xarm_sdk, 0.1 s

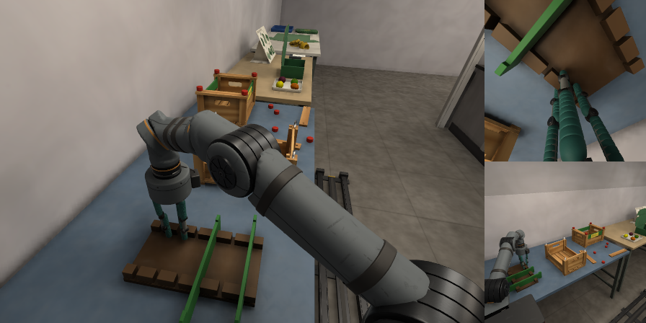R 654 -266 809, -2 0 -100, -6 100 1, 35. Base. Camera 394 154 1361, 17 -81 -56, -97 -23 3
arm.set_servo_cartesian([654.5, -265.7, 809.4, 179.7, -1.0, -176.8])
arm.set_gripper_position(235)
base.move(0.0, 0.0, 0.0)

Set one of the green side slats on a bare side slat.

arm.set_servo_cartesian([656.5, -267.5, 809.4, 179.8, 0.1, -176.4])
arm.set_gripper_position(197)
base.move(0.0, -0.1, 0.0)
